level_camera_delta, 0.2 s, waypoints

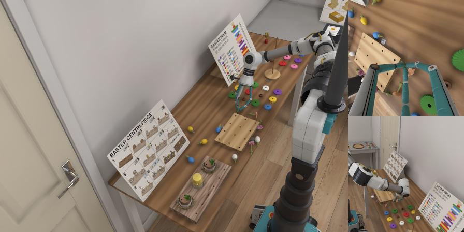R 238 1356 1383, -28 88 -38, 52 47 71, 5, tips 0 -12 198, 7 3 199, -6 2 199. Base. Camera 1388, -7 70 71, 100 10 0

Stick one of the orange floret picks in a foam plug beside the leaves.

R500486499500500500495t500502499i491497496m509499497 B500499500
